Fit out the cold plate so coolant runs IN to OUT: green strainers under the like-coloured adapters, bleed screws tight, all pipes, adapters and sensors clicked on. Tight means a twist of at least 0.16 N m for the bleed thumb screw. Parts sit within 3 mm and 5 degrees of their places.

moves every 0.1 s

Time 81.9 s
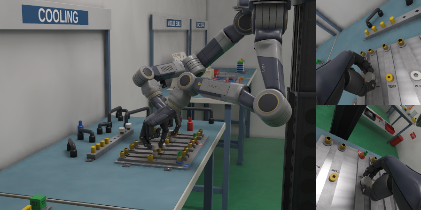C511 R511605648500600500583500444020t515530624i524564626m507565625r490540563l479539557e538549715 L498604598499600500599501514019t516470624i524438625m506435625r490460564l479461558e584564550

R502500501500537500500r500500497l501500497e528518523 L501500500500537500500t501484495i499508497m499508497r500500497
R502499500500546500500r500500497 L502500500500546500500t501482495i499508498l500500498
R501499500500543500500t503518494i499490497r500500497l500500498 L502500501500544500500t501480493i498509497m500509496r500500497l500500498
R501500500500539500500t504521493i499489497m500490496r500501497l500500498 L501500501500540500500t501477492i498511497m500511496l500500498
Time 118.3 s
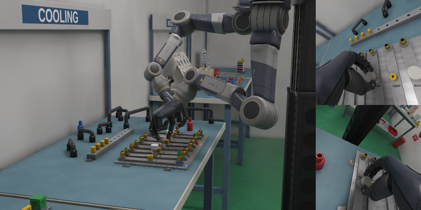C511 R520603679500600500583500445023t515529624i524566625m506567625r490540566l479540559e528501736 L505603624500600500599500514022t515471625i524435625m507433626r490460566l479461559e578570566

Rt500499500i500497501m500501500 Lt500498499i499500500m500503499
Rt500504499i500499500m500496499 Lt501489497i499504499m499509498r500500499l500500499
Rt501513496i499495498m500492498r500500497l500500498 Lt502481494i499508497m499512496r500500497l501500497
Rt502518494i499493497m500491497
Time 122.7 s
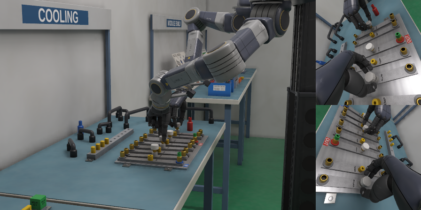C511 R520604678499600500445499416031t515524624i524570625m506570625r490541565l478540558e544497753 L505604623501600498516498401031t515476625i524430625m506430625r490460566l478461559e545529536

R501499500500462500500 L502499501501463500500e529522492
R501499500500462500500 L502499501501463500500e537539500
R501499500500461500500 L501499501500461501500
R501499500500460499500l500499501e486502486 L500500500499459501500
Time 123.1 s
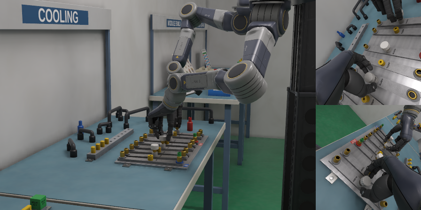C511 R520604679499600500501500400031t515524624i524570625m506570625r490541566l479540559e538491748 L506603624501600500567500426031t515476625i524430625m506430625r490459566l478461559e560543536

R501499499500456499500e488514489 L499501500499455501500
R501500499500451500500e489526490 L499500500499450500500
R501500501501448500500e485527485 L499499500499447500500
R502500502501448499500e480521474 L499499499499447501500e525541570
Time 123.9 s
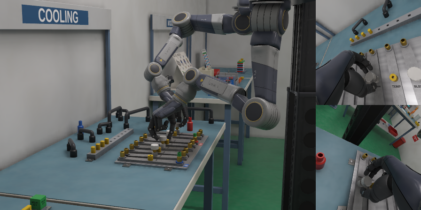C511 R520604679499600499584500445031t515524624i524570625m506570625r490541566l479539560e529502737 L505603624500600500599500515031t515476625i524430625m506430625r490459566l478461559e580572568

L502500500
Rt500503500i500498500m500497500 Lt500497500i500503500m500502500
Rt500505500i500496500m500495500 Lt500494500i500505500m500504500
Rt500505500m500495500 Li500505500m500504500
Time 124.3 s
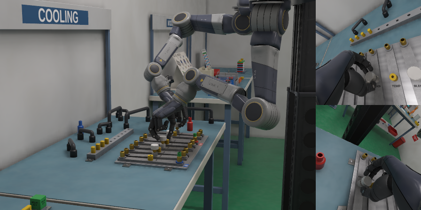C511 R520604679499600499583500445025t515527624i524567625m506567626r490541566l479539560e529502737 L505603624500600499599500515024t515472625i524434626m506433625r490459566l478461559e580572568

Rt500505500i500496500m500500499 Lt500495500i500506500m500504500
Rt500504500i500496500m500501499 Lt499500500i500506500m500499500
Rt500500499i499500500m500499500 Lt500498499i500502499m500501499
Rt500508498i499497499m500494499r500500499l500501499 Lt501488496i499505498m500506498r500500498l500500499
Rt501517494i498492497m500490497r500500497l501500497 Lt501483495i498507498m500508498r500500497l501500497
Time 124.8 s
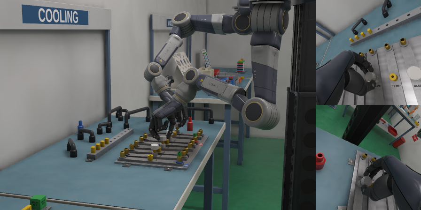C511 R520604679499600499583500445021t515530624i524566625m506566625r490541565l479539559e529502737 L505603624500600499599500514020t515470624i524436625m507434625r490459565l478461559e580572568

R501499500500502500500t502521493i499489497m500489496l501500497 L501500500500502500500t501483495i498508498
R501500500500519500500r500500497l501500497 L500499500500519500500t501483495i498509497m499508497r500500497l501499497
R502500499500540500500m499489495r500500497l501500497 L501500500500540500500r500500497
R502499499500550500500t502521492i498490497m499488495 L502500499501550500500t502480493i499509497m500508497l500500498
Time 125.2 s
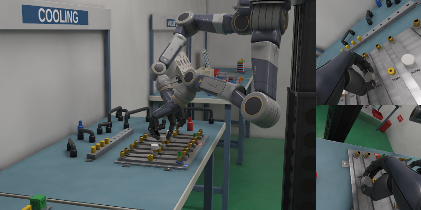C511 R520604679499600500555500417019t515531624i524564625m506565625r490540561l479539555e534502743 L505603624500600499597499475019t515470624i523437625m506435625r490459561l479460555e577567557

R501499500500551500500t502522492r500500497l500500498 L502500499501552499500t503477492i499510497m500509497r500500497l500500498e467450441
R500499499499547500500t503523492i498490497l500500498 L502500499501548499500t503475491i499511496m500510496l500500498
R500499499499541500500r500501497l500501498 L502500500501542500500m500511496r500499497l500499498
R500499499500538501500l500501498 L501500500501539500500l500499498
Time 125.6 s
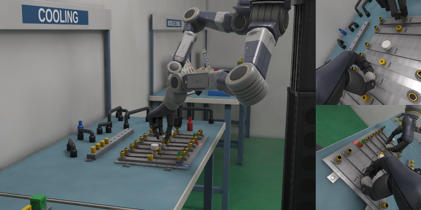C511 R520604679500600500497500400019t516531624i524564625m506565625r490541559l479539553e542497752 L505604623500600499565499424018t515469624i524437625m506435625r490459558l479460553e561545537

R500499499500534501500 L501499500501534499500
R499499499500530501500r499501498l500501499 L501499500501529499500r499499498l500499498
R499499499499527501500 L501499501501527500500
R499499499500527501500e498503499 L501499501500527500500
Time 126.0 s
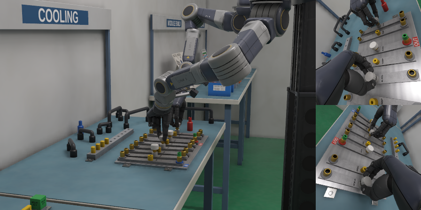C511 R520604678500600499447499415019t516530624i524564625m506565625r490542556l478541551e541493750 L505604623500600499518499402018t516470624i524438625m506435625r490458556l478458551e549531535

R499499499500533501500r500501499l500501499e502514504 L501500500500533500500
R498499499500542501500e510534511 L501500501501543499500e489503510
R498500499500548501500e517555514 L501499501501550499500
R498500500500552500500t501524491 L501499502500553499500
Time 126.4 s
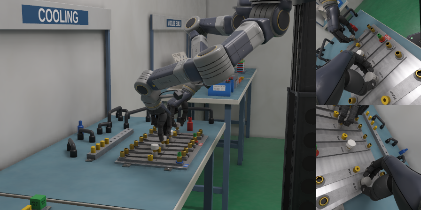C511 R520604678500600499406500465019t516530624i524564625m506564625r490543556l478542551e545507754 L505604623500600499454499411018t516470624i524438625m506435625r490458556l478458551e539532544

R498500500500554500500e508569488 L501499502500555500500e461491543
R498500500501555501500 L501499501500555500500
R498499501501555501500e505568465 L501499501500555499500e468487550
R498499501500555501500e502557459 L502499501500556499500
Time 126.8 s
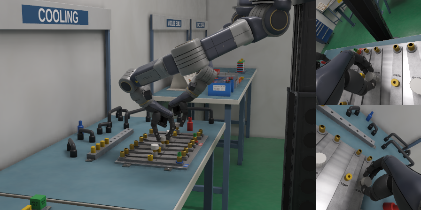C511 R520604678500600499411500545019t515530624i524563625m506564625r490543556l478542551e548536745 L504604623500600500403500474018t517470624i524437625m506436625r490458556l478458551e524528563

R499500501501545500500e501541464 L502499502500545500500
R500500502501523500500 L502499502499523500500
Lt499475491m499509496r500499500
hold
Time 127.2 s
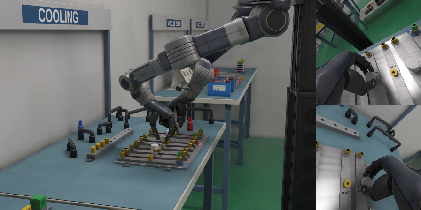C511 R520604678500600499429500570019t515530624i524563625m506565625r490543556l478542551e549547736 L504604623501600500400501504018t518469624i524437625m506436625r490457556l478458551e520525573

hold
Rt501514496i499495499m500494498 Lt499486496i499506498m500505498
Rt500501500i500499500m500499500 Lt500499500i500501500m500501500
Rt500499500i500501500m500501500 Lt500501500i500499500m500499500r500501500
R500500501500495501500t500498500i500502500m500503500 L502499501500495501500t500502500i500497500m500497500
R499500501500476501500t500497500i500504500m500504500e494476519 L502500500500476501500t499503500i500496500m500496500
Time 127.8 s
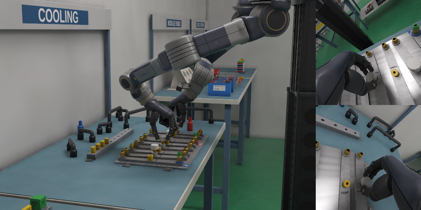C511 R520604678500600500427500568023t515527624i524565625m506566625r490543556l478542551e549546737 L505603623501600500400501502023t518473625i525435625m506435625r490458556l478458551e520525572

R499500500500456500500m500503500 L502501499499456501500t499503500i500496500m500496500e516510465
R500500500501446500500i500502500 L501500499499447500500t500502499m500498500
R501499499501444500500t499499499e495433532 L502500498500445500500e530512454
R502499499500444500500t499500499e496430524 L502499498500445501500t500501500r500500501l500501501
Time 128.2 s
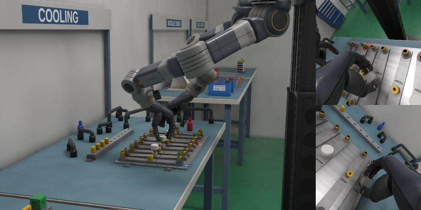C511 R520604678499600500400499502029t515524624i524568625m506569625r490543556l478542551e545523750 L505604623501600499425500434029t518476624i525431625m506431625r490458556l478458550e530530554

R502499499500445500500 L501499499500446501500r500501502
R501499500500446500500r500499502l500499502e496443505 L501500500500448501500t498500500r500501504l500501503e536506465
R501499501499448500500i500501500r500499504l500499503 L501500500500450501500t498500500i499499500m501499500l501503504
R501500501500453500500t500499501m500501500r500497505l501498506 L501500500500454501500r500501506l501501505e523495478
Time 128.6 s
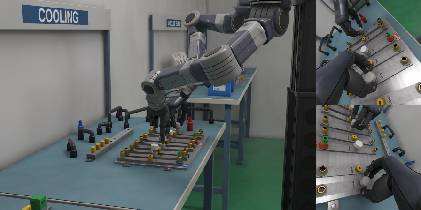C511 R520604678499600500429500430029t515524624i524568625m506569625r490542558l478541552e544499754 L505604623500600498494498400030t516476624i524431625m506431625r490459559l478460554e545532538

R501500501500459500500r500499506l500499504 L502499501501460500500t499500500e522504486
R501499501500462500500i500501500l500500502 L501499501501463500500r500500504l501500503e525517493
R501499500500462500500r500501503l500500502 L501500501500463500500r500500502l500500502
R500499500500462500500r500500502 L501500501500462500500r500500502l500500502
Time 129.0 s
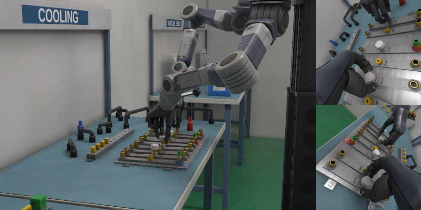C511 R520604678499600500481500402031t515523625i524570625m506570625r490541564l478540557e540492749 L505604623501600499551499414031t515476624i524430625m507430625r490460565l479461558e556538535

R500499500500461499500r500500502 L501500500500460501500
R501499499500456499500l501500502e486513486 L500500500499455501500
R502500499500451500500r500500501e489527490 L499499500499450501500
R501500501500448500500 L499499499499447501500
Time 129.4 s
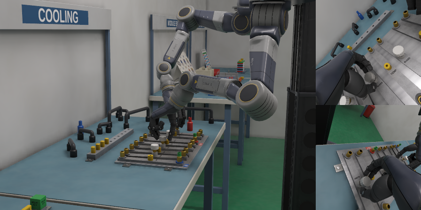C511 R520604678499600500546500411031t515523625i524570625m506570625r490541566l479540559e534497744 L505604624500600500593500464031t515476624i524430625m507430625r490460566l479461559e572560548

R501500502501449500500l500499501e484525479 L499499499499448500500
R501499500501467499500 L501501499499465499500
R501500500501488499500 L504502499498487499500
L502501498498498500500
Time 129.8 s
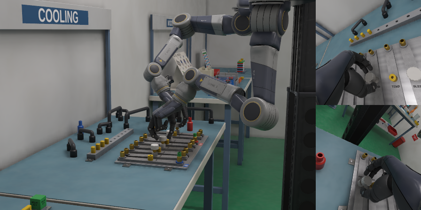C511 R520604679500600500583500445031t515523625i524570625m506570625r490540566l478539560e529504737 L505603624500600500599500514031t515476624i524430625m507430625r490460566l479461559e578572567

L502501499
hold
hold
R501499500
Rt500506500i500495500m500495500 L501500499t500495500i500505500m500504500
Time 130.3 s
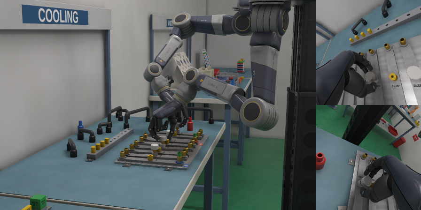C511 R520604679500600500583500445031t515523625i524570625m506570625r490540566l478539560e529504737 L505603624500600499599500514031t515476624i524430625m507430625r490460566l479461559e578572567

hold
Rt500506500i500495500m500495500 Li500505500m500504500
Rt500505500i500495500m501500500 Lt500496500i500505500m500504500
Rt501503499i499499500m500498500 Lt499499500i500501500m500499500
